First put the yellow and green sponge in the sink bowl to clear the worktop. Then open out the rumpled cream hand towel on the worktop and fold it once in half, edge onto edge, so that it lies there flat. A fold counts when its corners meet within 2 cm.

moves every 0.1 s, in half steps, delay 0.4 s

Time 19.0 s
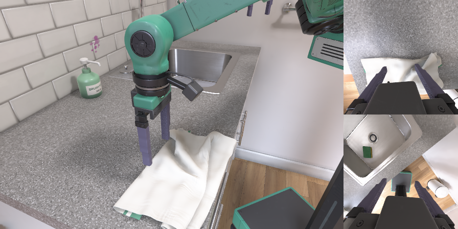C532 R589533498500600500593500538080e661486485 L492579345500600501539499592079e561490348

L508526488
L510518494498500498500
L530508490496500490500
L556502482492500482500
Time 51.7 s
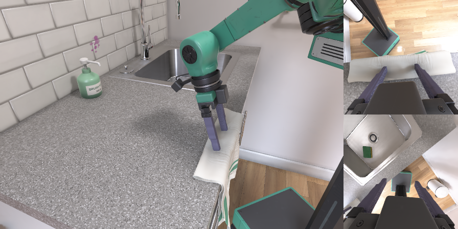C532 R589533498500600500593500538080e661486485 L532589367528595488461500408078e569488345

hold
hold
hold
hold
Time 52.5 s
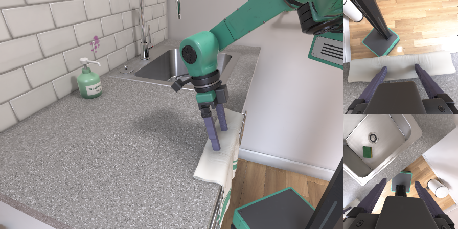C532 R589533498500600500593500538080e661486485 L532589367528595488461500408078e569488345

hold
hold
hold
hold
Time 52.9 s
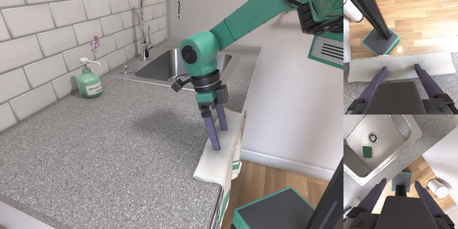C532 R589533498500600500593500538080e661486485 L532589367528595488461500408078e569488345

hold
hold
hold
hold
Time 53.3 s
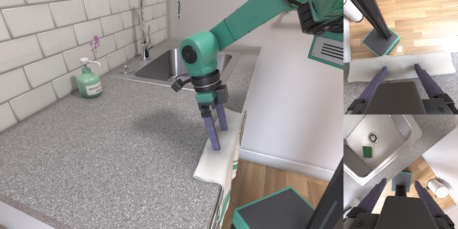C532 R589533498500600500593500538080e661486485 L532589367528595488461500408078e569488345

hold
hold
hold
hold
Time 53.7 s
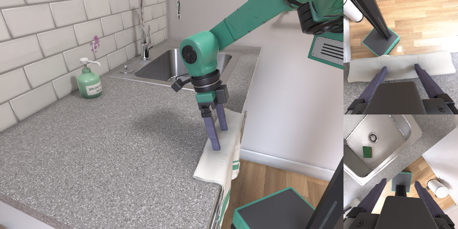C532 R589533498500600500593500538080e661486485 L532589367528595488461500408078e569488345

hold
hold
hold
hold
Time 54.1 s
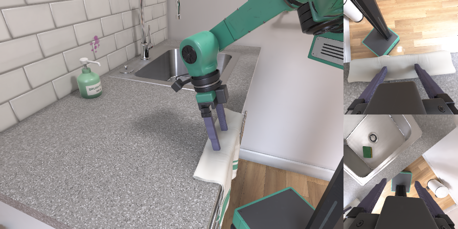C532 R589533498500600500593500538080e661486485 L532589367528595488461500408078e569488345

hold
hold
L480502512502500504500
L452504526502500508500
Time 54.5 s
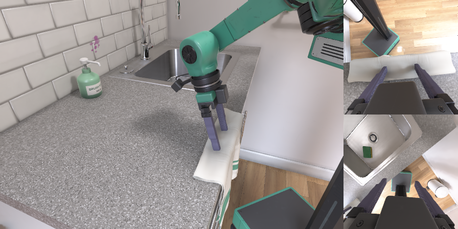C532 R589533498500600500593500538080e661486485 L532589367528595488461500408078e569488345

L430504534504500510500
L418504540506500512500
L414504544504500514500
L416504544504500514500
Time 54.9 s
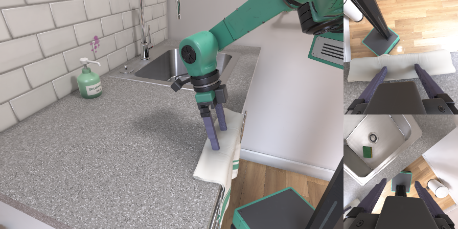C532 R589533498500600500593500538080e661486485 L531589368527596488461500408078e568489345

L416504542506500514500
L414504542506500514500
L414504542506500514500
L416504544506500514500
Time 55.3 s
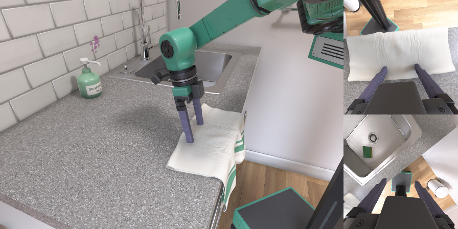C532 R589533498500600500593500538080e661486485 L514589376520598491461500408078e558494348

L416504544504500514500
L418504542504500514500
L430504534504500512500
L446504526504500510500
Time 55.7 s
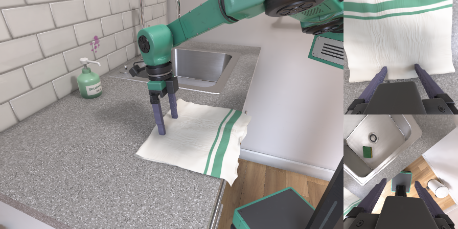C532 R589533498500600500593500538080e661486485 L495589385511599495461500408078e548500354

L470504516
hold
hold
L502504500500500502500
